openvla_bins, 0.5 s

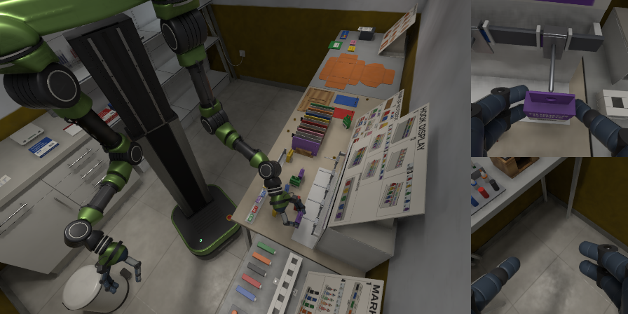R -383 439 743, 28 94 19, -94 31 -11, 64, tips 0 -41 145, 12 40 146, -12 40 146. L 259 251 878, 70 67 27, -49 71 -50, 44, tips 0 31 145, 12 -31 146, -12 -30 146. Base. Camera 996, -12 -63 -77

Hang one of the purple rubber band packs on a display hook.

128 128 128 128 128 128 130 128 128 128 128 128 128 128 128 128 148 135 118 128 128 128 60 128 128 128 128 128 128 128 128 128 128 128 128
